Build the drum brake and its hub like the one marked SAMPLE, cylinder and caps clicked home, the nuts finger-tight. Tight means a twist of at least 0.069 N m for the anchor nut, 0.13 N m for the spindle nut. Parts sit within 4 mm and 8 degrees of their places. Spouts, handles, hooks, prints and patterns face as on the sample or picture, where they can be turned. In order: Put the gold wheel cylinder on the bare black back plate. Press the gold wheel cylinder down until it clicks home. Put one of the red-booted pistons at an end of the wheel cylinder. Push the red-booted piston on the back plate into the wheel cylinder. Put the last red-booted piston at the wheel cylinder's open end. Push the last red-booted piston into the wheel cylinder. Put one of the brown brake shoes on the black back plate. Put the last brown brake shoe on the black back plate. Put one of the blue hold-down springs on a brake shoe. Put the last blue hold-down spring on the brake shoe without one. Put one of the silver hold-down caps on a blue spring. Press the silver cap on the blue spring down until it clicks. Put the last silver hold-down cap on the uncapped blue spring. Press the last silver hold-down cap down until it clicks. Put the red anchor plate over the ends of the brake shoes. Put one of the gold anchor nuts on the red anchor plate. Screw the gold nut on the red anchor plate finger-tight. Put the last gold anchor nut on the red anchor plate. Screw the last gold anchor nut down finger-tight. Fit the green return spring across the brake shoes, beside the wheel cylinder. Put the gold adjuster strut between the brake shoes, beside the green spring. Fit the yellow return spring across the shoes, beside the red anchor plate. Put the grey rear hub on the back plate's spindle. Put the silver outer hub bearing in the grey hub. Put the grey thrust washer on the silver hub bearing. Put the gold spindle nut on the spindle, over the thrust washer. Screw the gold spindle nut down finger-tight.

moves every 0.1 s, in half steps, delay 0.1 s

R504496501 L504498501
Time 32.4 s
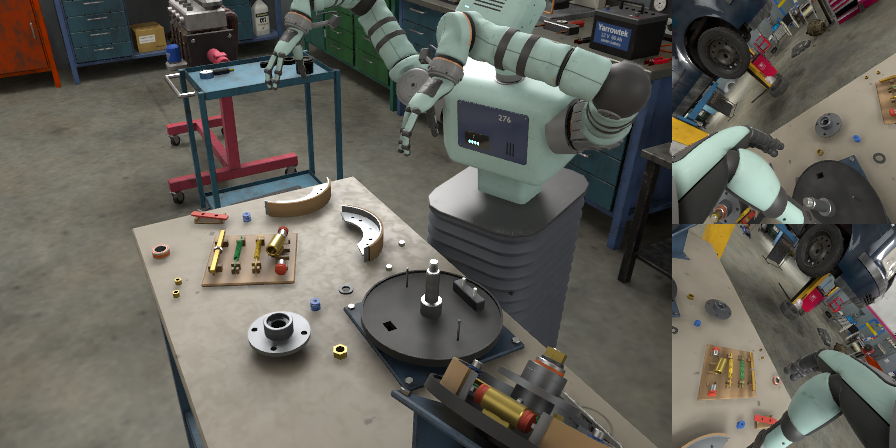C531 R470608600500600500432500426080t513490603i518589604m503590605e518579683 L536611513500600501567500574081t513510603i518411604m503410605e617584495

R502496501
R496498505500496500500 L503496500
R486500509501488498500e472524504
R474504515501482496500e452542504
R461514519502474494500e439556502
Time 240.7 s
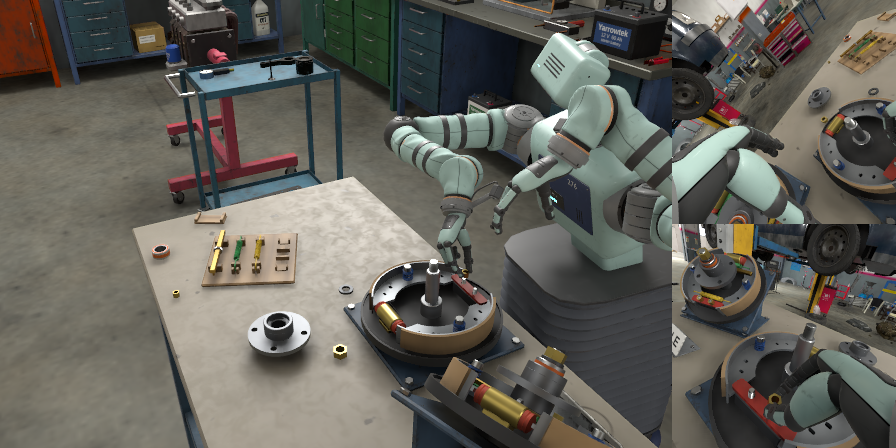C531 R559676499533585459423500436003t514527605i513550605m506538554e538645603 L573627464500600500595500530081t513510603i518411604m503410605e646619430

R501498506
R500498507
hold
hold
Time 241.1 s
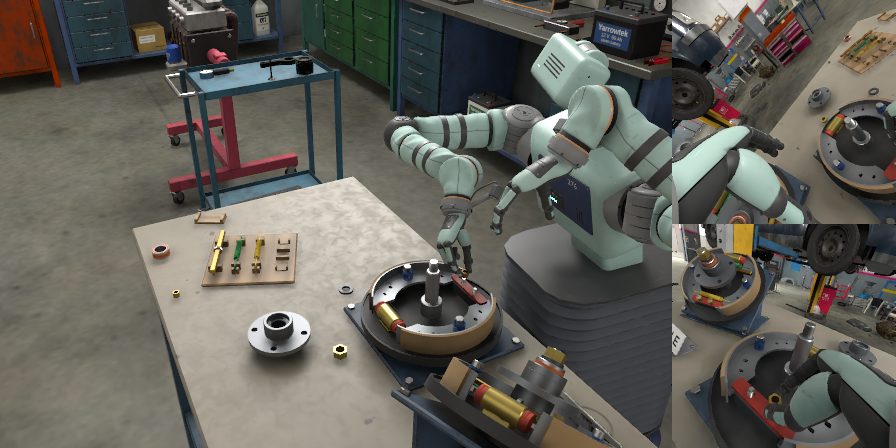C531 R559676500533585459423500436003t514527605i513550605m506537556e538646603 L573627464500600500595500530081t513510603i518411604m503410605e646619430

hold
R502498501
R502502501
R502504501
R502504501
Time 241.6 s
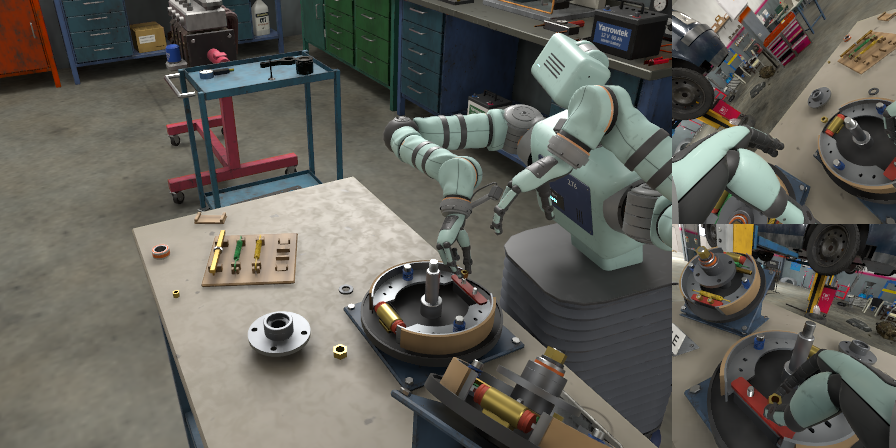C531 R559677500533585459423500436003t514527605i513550605m506537556e538646603 L573627464500600500595500530081t513510603i518411604m503410605e646619430

R502504501
R502506504
R502506504
R502504501
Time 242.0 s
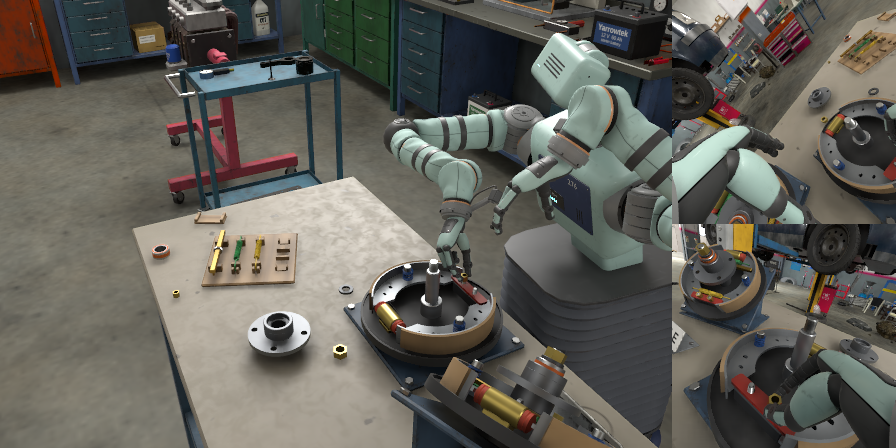C531 R559679500533585459423500436003t514527605i513550605m506537556e538647603 L573627464500600500595500530081t513510603i518411604m503410605e646619430

R502502501
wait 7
Rt501504499i500497499
Rt500501500i500499500
Rt500499500i500501500
Rt500499500i500501500
Rt500498500i500502500
Rt500497500i500503500
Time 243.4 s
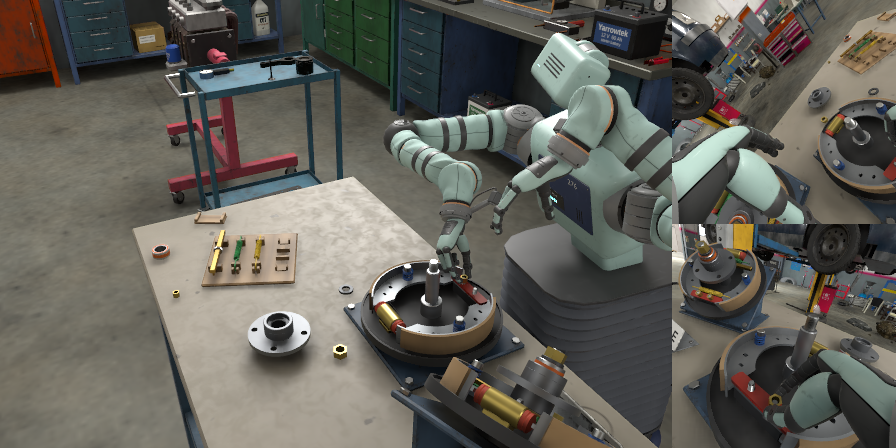C531 R559680499533585459423500436005t513526605i513551605m506537556e538648603 L573627464500600500595500530081t513510603i518411604m503410605e646619430

Rt500496500i499504500
R502496504t500498500i500503500m500500502
Ri500502500
hold
R502496501502500501500m500500502
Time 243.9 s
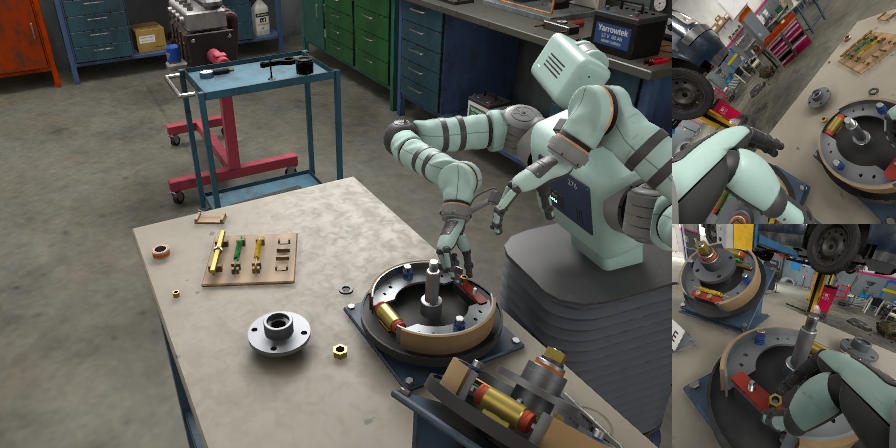C531 R559680500533585459423500436010t513523605i513555605m506537557e538648603 L573627464500600500595500530081t513510603i518411604m503410605e646619430

R502496501510500507500
R503494500518500516500m500500502
R506494499521500518500
R506494499521500518500m499500502
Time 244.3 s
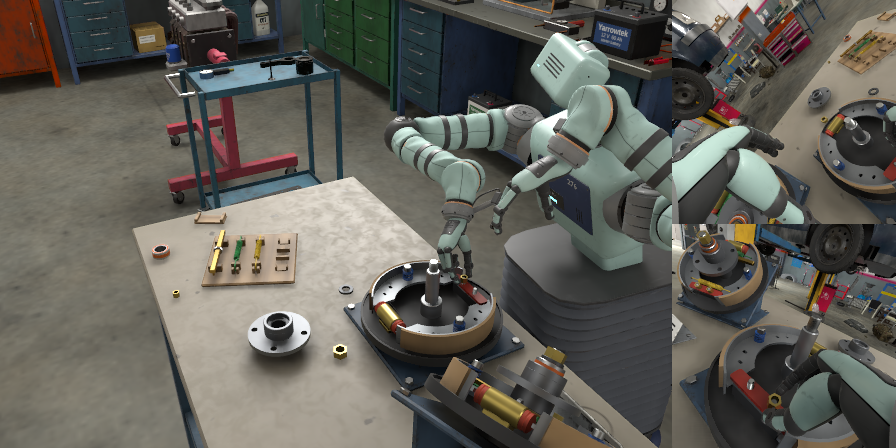C531 R559680500528590466423500436011t513522605i513556605m506537559e539644600 L573627464500600500595500530081t513510603i518411604m503410605e646619430

R506494499523500520500
R506494499524500518500m500500502
R504494498522500517500
R506496499523500520500
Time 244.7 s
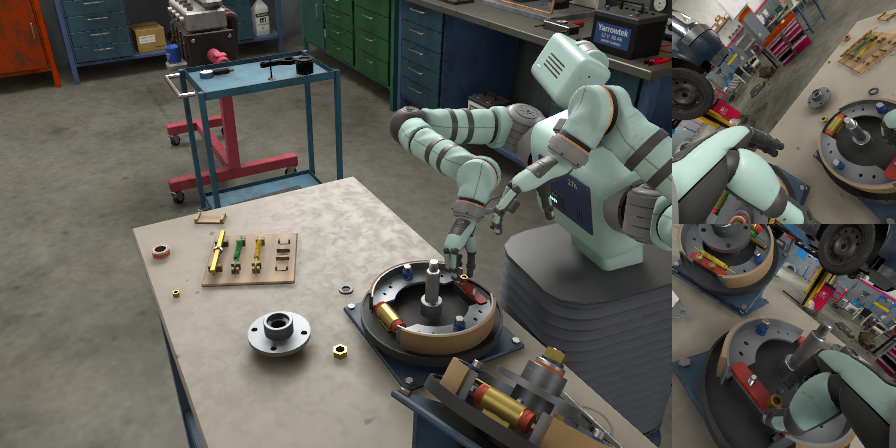C531 R559679499515597482423500436011t513522605i513556606m505536561e541635592 L573627464500600500595500530081t513510603i518411604m503410605e646619430

R504496501523500520500
R505494504520500517500
R504496515512500511500
R502498524505500504500
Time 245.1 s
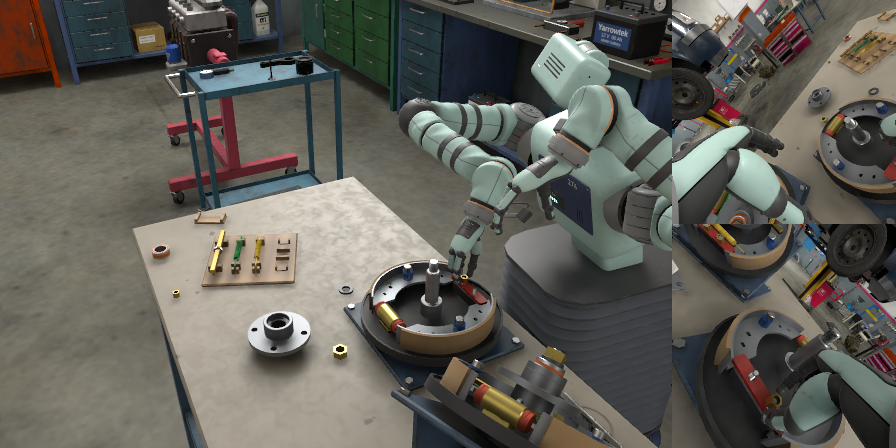C531 R559679499501600498423500436011t513522605i513556606m506536562e546627584 L573627464500600500595500530081t513510603i518411604m503410605e646619430

R487498510
R478496486
R496496469
R521498468
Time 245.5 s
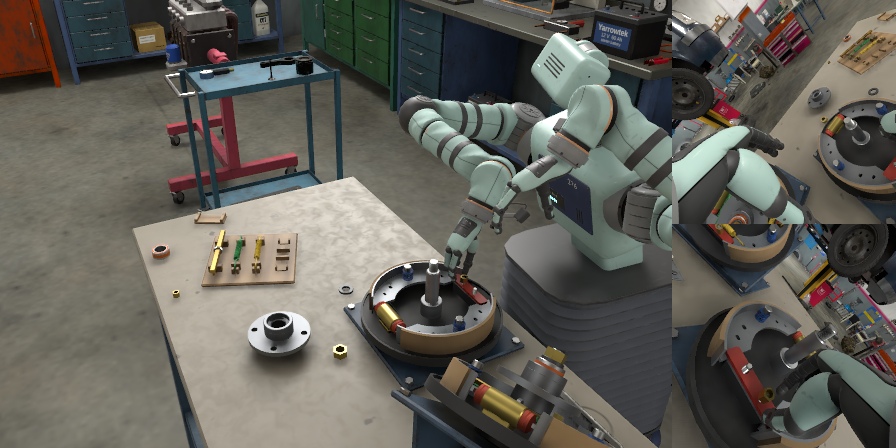C531 R557679500500600500423500436011t513522605i513556606m506537562e546627584 L573627464500600500595500530081t513510603i518411604m503410605e646619430

R534496491
R531498518t502504499
R506498535
R481496536t500501500
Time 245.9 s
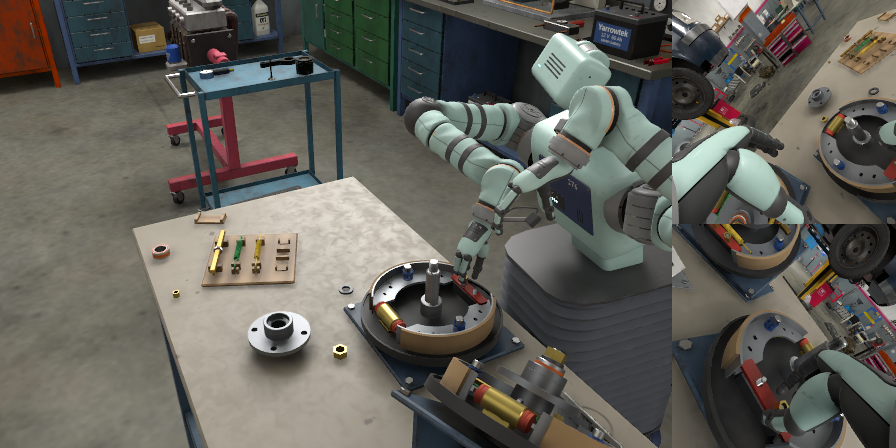C531 R562679498500600501423500436011t513522605i513556606m506537562e548625580 L573627464500600500595500530081t513510603i518411604m503410605e646619430

R469498514
R473498490i500496499
R496496472i500499500
R521496468
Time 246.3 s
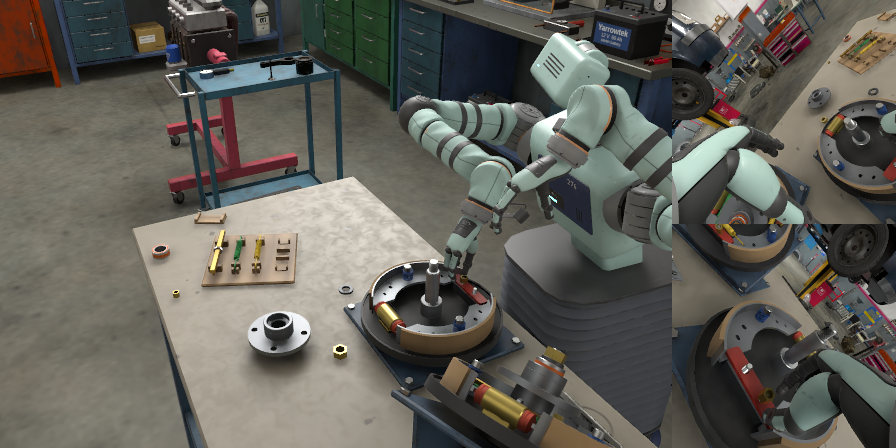C531 R557679500500600500423500436010t513523605i513556605m506537562e546627584 L573627464500600500595500530081t513510603i518411604m503410605e646619430

R534496491
R532498517t503504499
R506498535
R481496536
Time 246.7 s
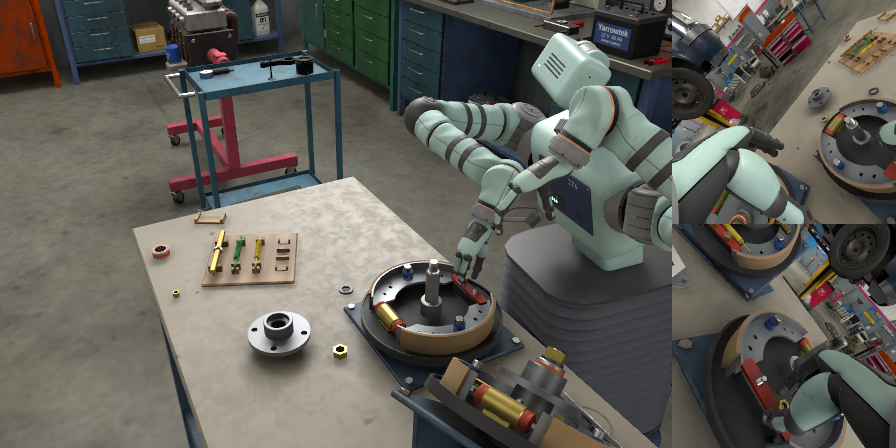C531 R562680498500600500423500436010t513523605i513556606m506537562e548625580 L573627464500600500595500530081t513510603i518411604m503410605e646619430

R469498514
R473498490t500499500i500496499
R497496470i500499499
R522496467
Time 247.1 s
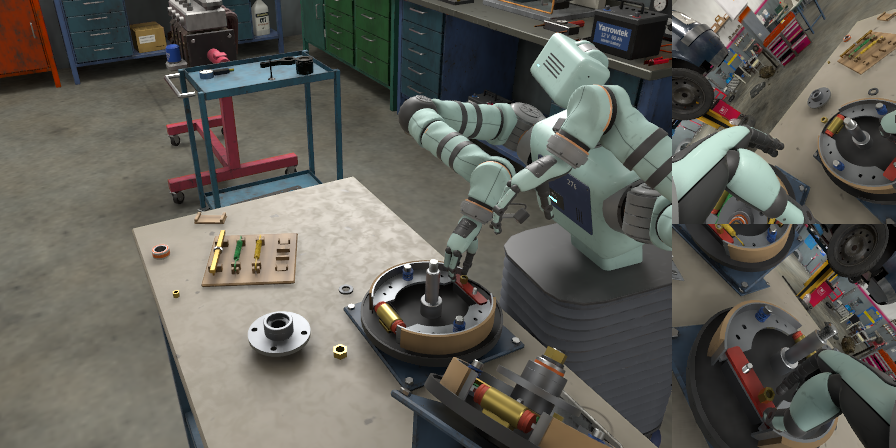C531 R557680501500600500423500436010t513524604i513556606m506537562e546627584 L573627464500600500595500530081t513510603i518411604m503410605e646619430

R534496491
R530498517t502504500
R506498535
R483496537t500501500
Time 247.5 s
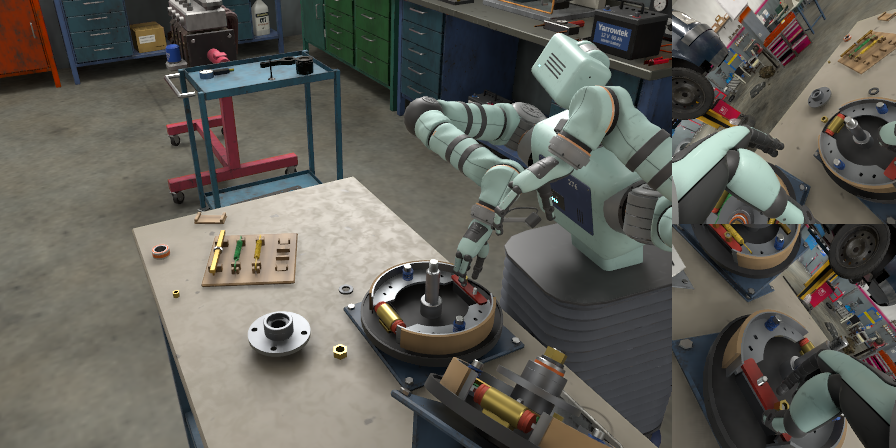C531 R562680498500600500423500436011t513522604i513555605m506537562e548625580 L573627464500600500595500530081t513510603i518411604m503410605e646619430

R468498516i499498500
R471498488i500496500
R497496470
R523496470i500499500
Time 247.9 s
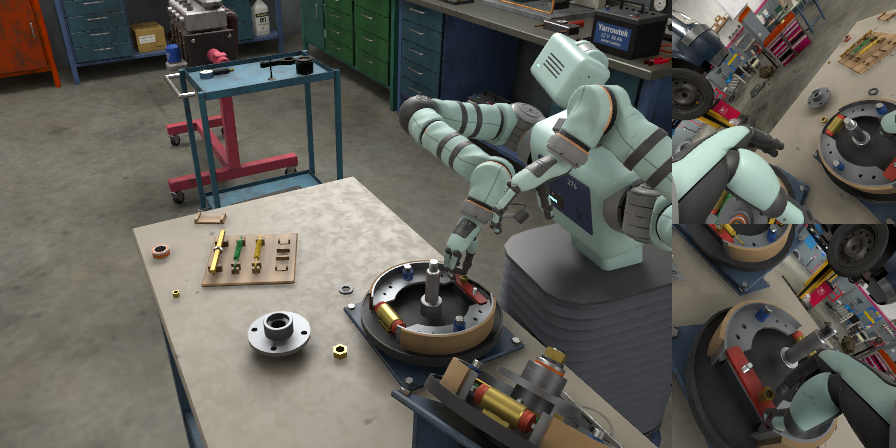C531 R557680500500600500423500436010t513523604i513556605m506537562e546626584 L573627464500600500595500530081t513510603i518411604m503410605e646619430

R534496491t502501500
R531498516
R506498535
R480496537e482512534
